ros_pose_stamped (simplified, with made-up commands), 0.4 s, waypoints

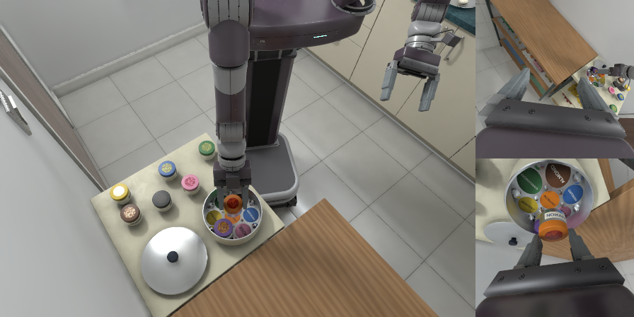R 524 -236 114, 49 -5 -87, 11 99 0, 53. L 405 217 317, 76 -37 -53, -32 -93 18, 94. Base. Camera 846 -286 889, -51 9 -86, 16 99 1
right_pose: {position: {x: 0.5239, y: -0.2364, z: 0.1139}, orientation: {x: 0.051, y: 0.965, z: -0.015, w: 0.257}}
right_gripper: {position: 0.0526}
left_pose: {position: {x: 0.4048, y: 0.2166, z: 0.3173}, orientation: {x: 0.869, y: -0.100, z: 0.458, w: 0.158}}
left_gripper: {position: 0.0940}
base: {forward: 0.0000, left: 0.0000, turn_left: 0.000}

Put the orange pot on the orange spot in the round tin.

right_pose: {position: {x: 0.5246, y: -0.2370, z: 0.1100}, orientation: {x: 0.050, y: 0.965, z: -0.015, w: 0.258}}
right_gripper: {position: 0.0426}
left_pose: {position: {x: 0.4048, y: 0.2162, z: 0.3173}, orientation: {x: 0.869, y: -0.100, z: 0.458, w: 0.158}}
base: {forward: -0.0002, left: -0.0003, turn_left: 0.001}
